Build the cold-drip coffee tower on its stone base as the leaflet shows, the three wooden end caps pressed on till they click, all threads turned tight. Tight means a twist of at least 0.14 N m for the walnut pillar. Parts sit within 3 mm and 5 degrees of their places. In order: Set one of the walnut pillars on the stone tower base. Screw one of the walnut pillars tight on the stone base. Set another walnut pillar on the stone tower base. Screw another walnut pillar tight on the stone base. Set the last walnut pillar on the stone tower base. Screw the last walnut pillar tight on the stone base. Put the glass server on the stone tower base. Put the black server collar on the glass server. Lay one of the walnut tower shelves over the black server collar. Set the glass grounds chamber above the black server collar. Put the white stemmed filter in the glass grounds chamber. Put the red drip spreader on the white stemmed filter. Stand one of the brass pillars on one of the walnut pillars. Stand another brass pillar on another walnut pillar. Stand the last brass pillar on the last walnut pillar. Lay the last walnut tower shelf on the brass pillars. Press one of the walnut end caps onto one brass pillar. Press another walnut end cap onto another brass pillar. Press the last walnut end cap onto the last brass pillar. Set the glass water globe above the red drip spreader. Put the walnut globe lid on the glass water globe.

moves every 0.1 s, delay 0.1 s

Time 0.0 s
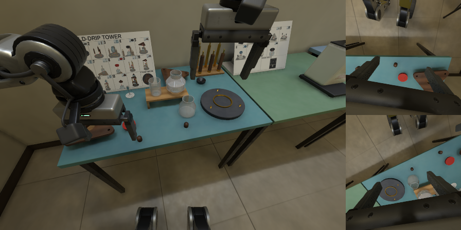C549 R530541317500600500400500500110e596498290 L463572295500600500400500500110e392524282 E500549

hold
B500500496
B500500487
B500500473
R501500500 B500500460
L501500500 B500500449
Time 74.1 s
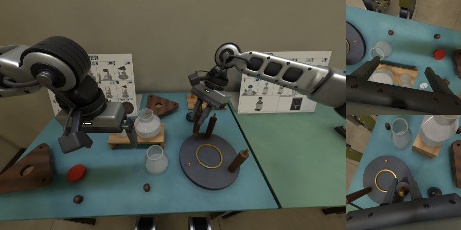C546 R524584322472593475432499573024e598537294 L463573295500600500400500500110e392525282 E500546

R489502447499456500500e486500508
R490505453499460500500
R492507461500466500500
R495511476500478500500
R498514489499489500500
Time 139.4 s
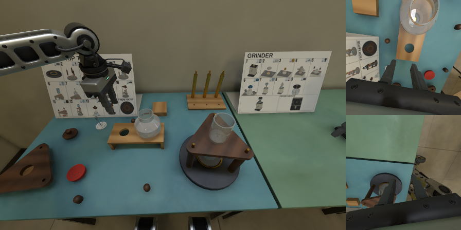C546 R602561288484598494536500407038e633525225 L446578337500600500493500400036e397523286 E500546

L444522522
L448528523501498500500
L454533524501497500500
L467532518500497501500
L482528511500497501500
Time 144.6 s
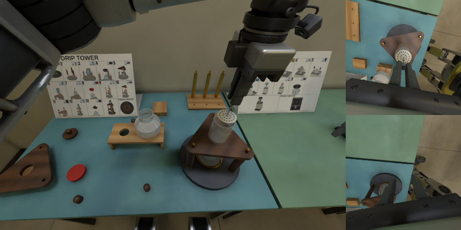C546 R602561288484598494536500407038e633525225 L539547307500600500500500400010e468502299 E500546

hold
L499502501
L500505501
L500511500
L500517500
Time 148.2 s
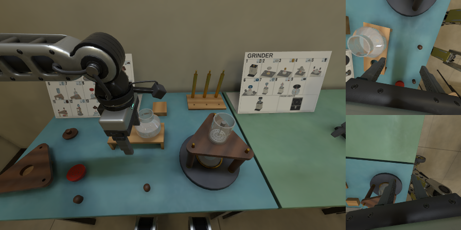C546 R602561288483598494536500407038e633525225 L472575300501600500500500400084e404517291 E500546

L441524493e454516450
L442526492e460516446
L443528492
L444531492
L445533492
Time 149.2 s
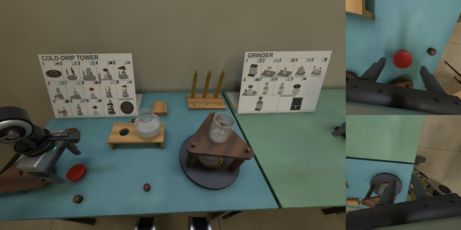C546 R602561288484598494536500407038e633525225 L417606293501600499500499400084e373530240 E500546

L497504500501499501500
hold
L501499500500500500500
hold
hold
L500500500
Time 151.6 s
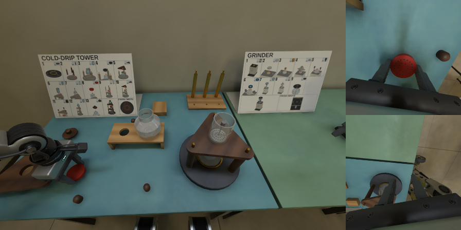C546 R602561288484598494536500407038e633525225 L417617293500600500500500400057e374532244 E500546

L533455507e503493520
L541453509e507491533
L544454510e510489540
L548458509e516487546
L551461508e523484551
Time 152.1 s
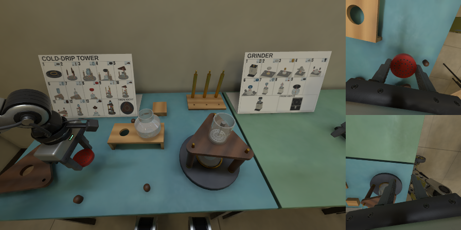C546 R602562288484598494536500407038e633525225 L435594297500600500500500400057e377528256 E500546

L554465508e530481553
L557469508
L559472507
L560475507
L560477506
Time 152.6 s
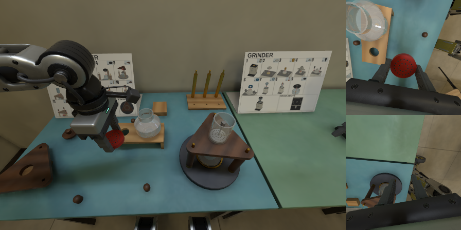C546 R602561288484598494536500407038e633525225 L464575301499600500500500400057e395518284 E500546

L561478506
L562480506e558482527
L562482506
L562483506
L563483506
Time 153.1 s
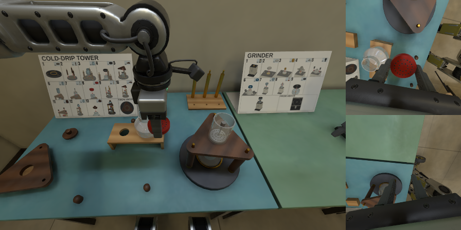C546 R602561288484598494536500407038e633525225 L497564304499600500500500400057e426509301 E500546

L563484506
L562485506
L556489506
L547494505
L529503504
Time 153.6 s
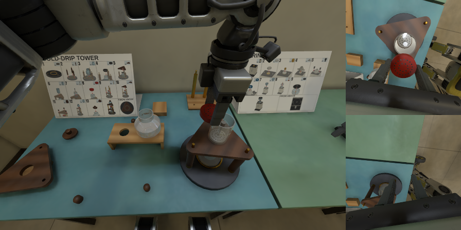C546 R602561288484598494536500407038e633525225 L530556307499600499500499400057e459505302 E500546

L512510503
L502509503
hold
L500501501
hold
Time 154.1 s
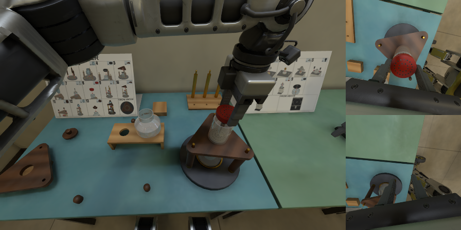C546 R602561288484598494536500407038e633525225 L538558308500600500500500400057e467507301 E500546

hold
L500502500
L500505500
L500510500
L500512500
L500508500
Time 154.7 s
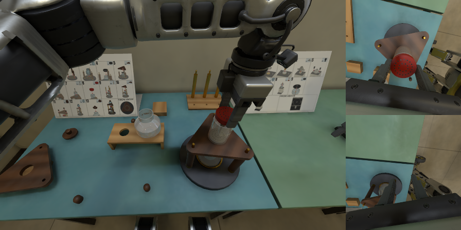C546 R602561288484598494536500407038e633525225 L539561308500600500500500400057e467508301 E500546

hold
hold
L500501500500500501517
hold
hold
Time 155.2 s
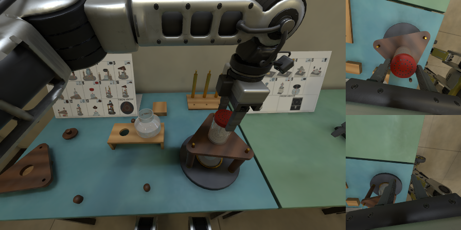C546 R602561288484598494536500407038e633525225 L539563308499600500500500400074e467509301 E500546

hold
R499499501500499499507 L499498500
R497498506501496498500 L500492500
R492497514502493496500 L498486500
R483498530503488493500 L489482501
R473500544505484490500 L475481502
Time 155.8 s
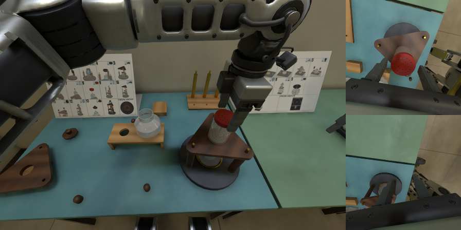C546 R600561291487599495541500409045e633525229 L538560308499600500500500400074e467508301 E500546

R467501553506483490500 L459483502500500501500
R465501555507483490500 L446486502
R465501556508482491500e476504562 L440489502
R464501557509483492500e473495554 L438492502499500502500
R465501558509483492500e471488548 L437496501499500504500
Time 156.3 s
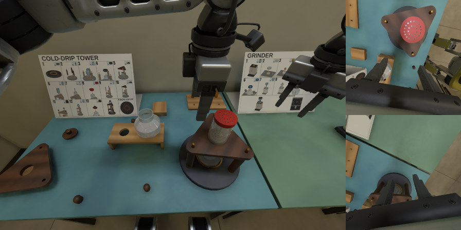C546 R584561318505600504568500426045e625530264 L515551309499600501500501400074e445504302 E500546

R466502559510483493500e467489543 L437499501500500504500
R466502560510482494500 L437504500500500505500
R466503560511482494500 L437507500499500506500e453504481
R467503561512482494500 L438510500499500507500e456507480
R467504561512482495500 L442513499500500507500e461505478
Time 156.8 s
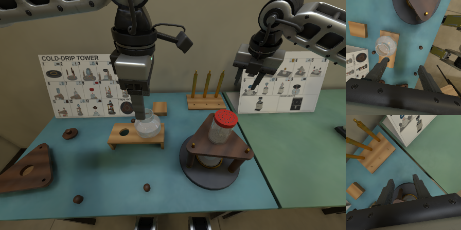C546 R565562350513596524588500452045e607526288 L482552309491600500500500400074e416505296 E500546

R467504561512482496500 L457516499500500506500e472500481
R467505561513482497500 L474516499499500504500e484500488
R468505562514481498500 L488510500
R468506562514481499500 L496504500500500501500
R468508560514480500500 L500500500
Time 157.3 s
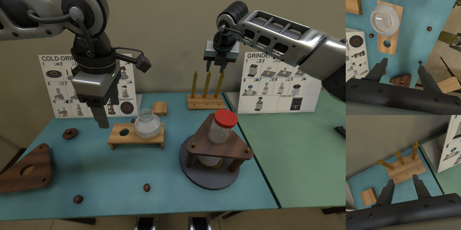C546 R546564383508588548599500484045e586527301 L462559309483599500500500400074e402507288 E500546

R470509555514480500500
R479512540512484500500
R489512524510489501500
R497508512506494501500
hold
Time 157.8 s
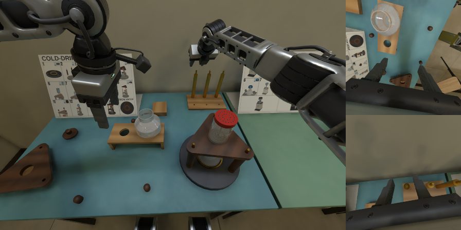C546 R532570407491576565599500515045e567532305 L462559309483598500500500400074e403507288 E500546

hold
hold
hold
hold
hold
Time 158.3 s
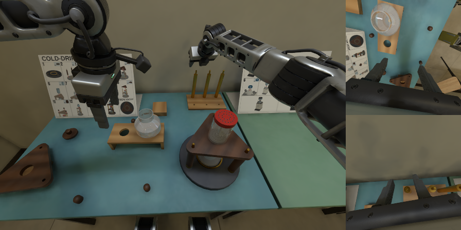C546 R533570408489574566599500516045e567533305 L462559309483598500500500400074e403507288 E500546

R501500500
hold
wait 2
R496504500
R492507500
R493510500
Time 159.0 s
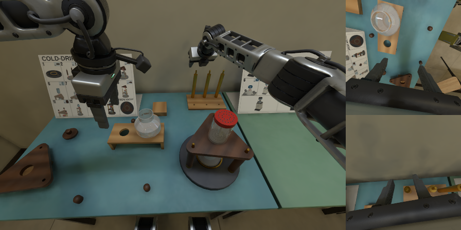C546 R532572408489574566599500516045e567533305 L462559309483598500500500400074e403507288 E500546

R498513500
R500523500
R500531500
R500533500
R500527500
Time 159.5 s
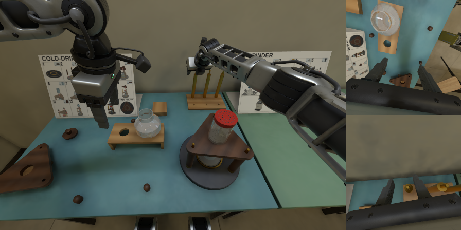C546 R531583408489575566599500516045e565538305 L462559309483598500500500400074e403507288 E500546

R500516500
hold
hold
R500499500500500500460
R500499500500500500460
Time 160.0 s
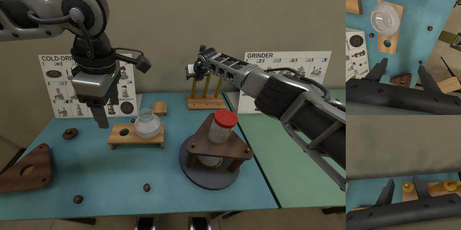C546 R530589408489574566599500516045e563541305 L462559309483598500500500400074e403507288 E500546

R500500500500500500466
R499500500
hold
hold
hold
R498490500
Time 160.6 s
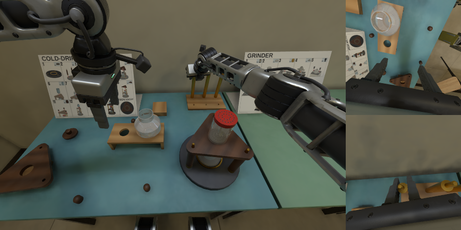C546 R531589408490574566599499516018e563541305 L462559309483598500500500400074e403507288 E500546

R498479498500499502500
R499464491500496501500
R502457482500492500500
R503456470500490500500
R504460459500491500500
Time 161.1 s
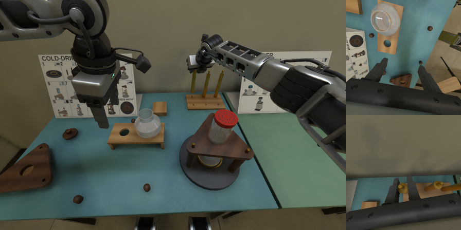C546 R530575404485574565597500522018e572536304 L462559309483598500500500400074e403507288 E500546

R505465451500493500500
R507470447499495500500
R508474444499496500500
R509476443499497500500
R509477443499498500500
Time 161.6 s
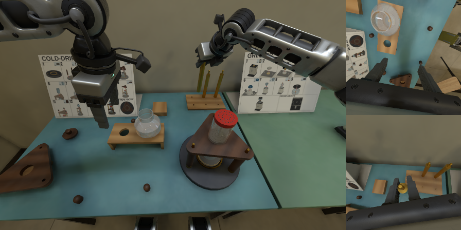C546 R533557378477574563594500534018e597530295 L462559309483598500500500400074e403507288 E500546

R509478443499498500500e530488476
R509480442500498500500
R509482442499497500500
R508487449499497499500
R506493459500497499500
